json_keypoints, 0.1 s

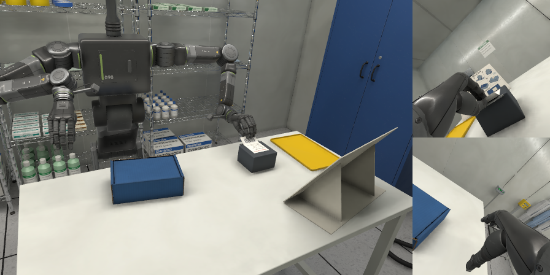R 430 -212 178, 26 -2 -97, 96 -10 26, 96, tips 15 -12 123, 21 101 126, 4 106 126, -13 107 122, -28 101 104. L 406 483 96, 81 8 -58, -57 -5 -82, 0, tips 15 -40 124, 20 -51 125, 4 -51 125, -13 -50 122, -28 -49 110. Base. Camera 1394 -168 658, -81 37 -45, 39 92 6
{"right": {"points": [399.6, -208.8, 294.4, 374.8, -205.8, 163.4, 486.2, -217.7, 193.5], "thumb": [15.0, -12.2, 123.0], "index": [20.8, 101.4, 125.6], "middle": [3.8, 106.2, 125.6], "ring": [-12.6, 106.9, 121.6], "little": [-27.7, 100.9, 104.1]}, "left": {"points": [308.1, 473.0, 164.9, 400.0, 482.4, 87.6, 411.5, 483.4, 103.9], "thumb": [15.3, -39.7, 123.8], "index": [20.2, -50.9, 124.8], "middle": [4.1, -51.3, 125.2], "ring": [-12.5, -49.7, 121.7], "little": [-27.9, -49.0, 109.6]}, "base": [0.0, 0.0, 0.000]}

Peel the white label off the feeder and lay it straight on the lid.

{"right": {"points": [399.1, -208.8, 294.5, 374.4, -205.8, 163.6, 485.8, -217.7, 193.7], "thumb": [15.0, -11.9, 123.5], "index": [21.0, 105.4, 124.2], "middle": [3.9, 105.9, 125.5], "ring": [-12.5, 107.1, 122.0], "little": [-28.3, 103.8, 102.7]}, "left": {"points": [320.5, 475.3, 184.3, 412.7, 484.1, 107.3, 424.1, 485.2, 123.7], "thumb": [17.1, -52.3, 119.2], "index": [20.4, -45.8, 122.4], "middle": [4.5, -48.9, 123.8], "ring": [-11.8, -45.9, 120.1], "little": [-27.7, -49.8, 109.6]}}
